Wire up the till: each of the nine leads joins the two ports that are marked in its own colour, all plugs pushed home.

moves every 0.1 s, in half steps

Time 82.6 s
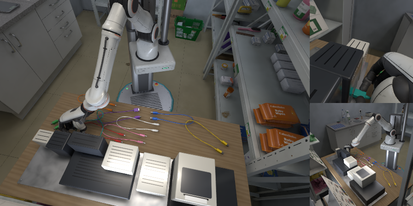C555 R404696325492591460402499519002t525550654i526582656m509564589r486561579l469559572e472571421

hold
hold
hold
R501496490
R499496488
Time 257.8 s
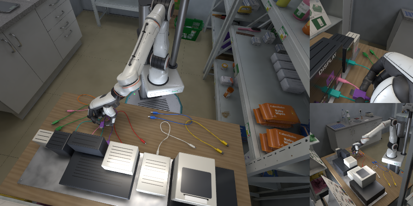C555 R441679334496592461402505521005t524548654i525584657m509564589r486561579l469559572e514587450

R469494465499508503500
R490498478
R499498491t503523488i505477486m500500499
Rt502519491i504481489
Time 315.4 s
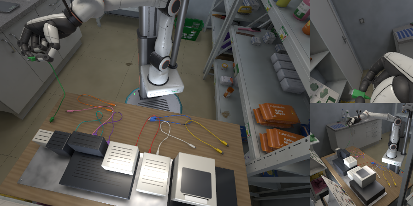C555 R399594355476558423405500530002t525550655i526582656m509564589r486561580l469559572e522587464

R558416493500496500500
R575426486500494500500
R588442484500494500500
R596458482500494500500
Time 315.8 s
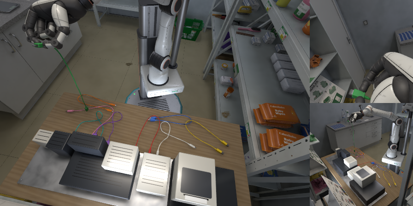C555 R416579352478558422404500527002t525550655i526582656m509564589r486561580l469559572e524587467

R598470480502494499500
R599476479502494499500
R605482478
R604488479502494499500
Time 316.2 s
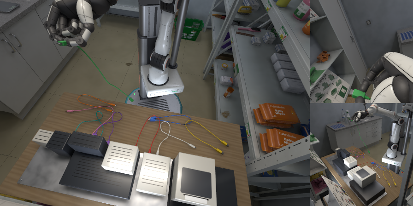C555 R438574347479559422403499525002t525550655i526582656m509564589r486561580l469559572e525588474

R605492478
R605496478501494497500
R603500477501492497500
R604502476
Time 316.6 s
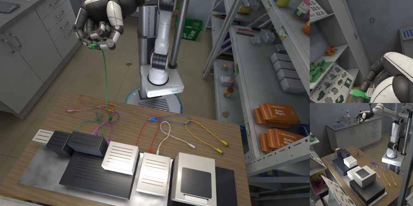C555 R461573343482559421402499522002t525550655i526582656m509564588r486561580l469559572e521588479

R604502476502494499500
R606502475502492499500
R604504476
R604504476502494496500
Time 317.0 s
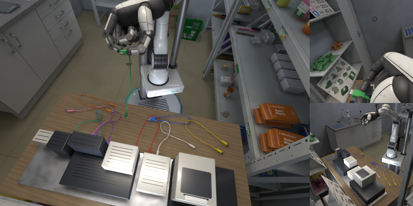C555 R484573338484560421402499519002t525550655i526582656m509564588r486561580l469559572e516588477

R606506475502492496500
R604506476502492499500
R604508476
R606510475502494499500
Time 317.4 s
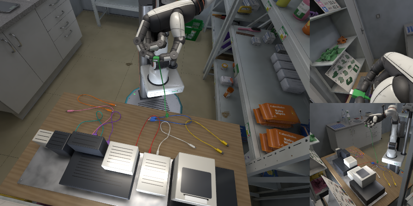C555 R507574334487561421401500516002t525550655i526582656m509564588r486561580l469559572e514587469

R601512475502492499500
R595514477
R585518479499494498500
R572520481
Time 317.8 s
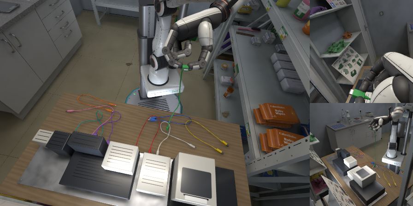C555 R524577330490561421401500513002t525550655i526582656m509564588r486561580l469559572e518586460

R561524483502496499500
R555526485502496499500
R543522488500496500500
R535518491t503526485i505477486
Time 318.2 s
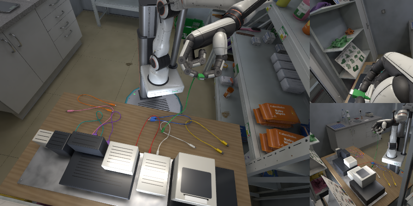C555 R537582326491561421401500511002t525550655i526582656m509564588r486561580l469559572e521587455

R527514494t502523487i504479488
R519510497502496499500t502519490i504483491m500501498r499501498l500501499
R511504498t501515492i502487493r499501497l500501498
Rt501512493i499489494m500500499r500501498l500501499
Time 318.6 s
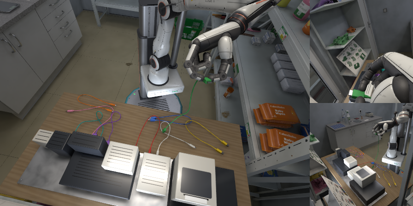C555 R542584325493562422400500509003t524550655i528582657m509565587r485562578l468560571e523587453

R500500500m500499501r500501500
hold
Rt503513494i502489495r500500501l501499501
hold
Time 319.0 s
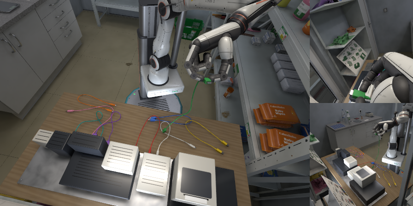C555 R542584325493562422400500509003t524549654i526581656m509564588r486562579l468560571e523587453

hold
R494500502
hold
hold
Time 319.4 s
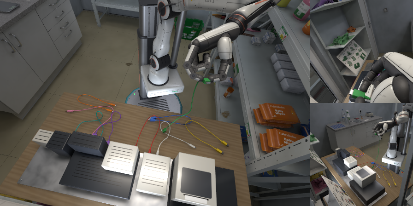C555 R541584325493562422400500509003t525549654i526581656m509564588r486562579l469560571e522587454

hold
hold
R497494502500498500500
R498488504500496500500
R499482506499492498500
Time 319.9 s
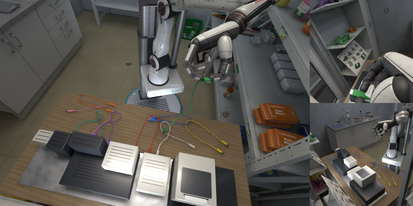C555 R541584325494562422400500508003t525549654i526581656m509564588r486562579l469560571e522587454

R502480506497488499500
R500478507498488501500
R502478506500488500500
R502478506500488500500
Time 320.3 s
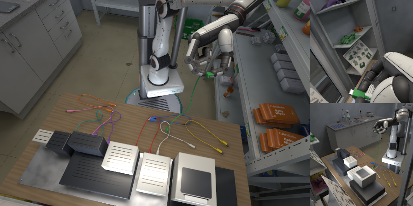C555 R542580326500561421400500500003t525549654i526581656m509564588r486562579l469560571e520586457

R500478507500488500500
R499484506500492500500
R499488503500494500500
hold
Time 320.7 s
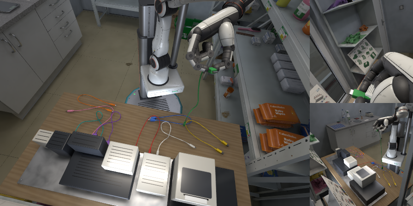C555 R543576327505562421400500493003t525549654i526581656m509564588r486562579l469560571e518586459

R498496501
hold
hold
hold
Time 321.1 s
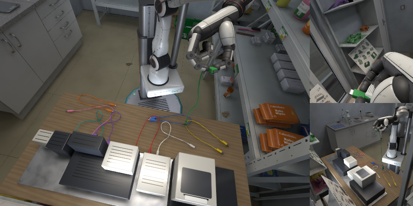C555 R543576327506562421400500492003t525549654i526581656m509564588r486562579l469560571e518586459

hold
hold
hold
hold
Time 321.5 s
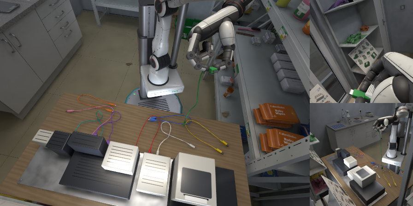C555 R543576327506562421400500492003t525549654i526581656m509564588r486562579l469560571e518586459

hold
hold
hold
hold
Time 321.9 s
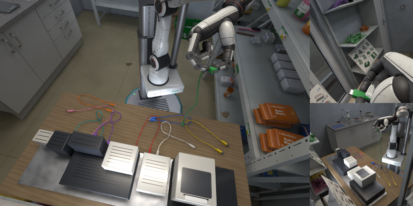C555 R543576327506562421400500492003t525549654i526581656m509564588r486562579l469560571e518586459

hold
hold
hold
hold
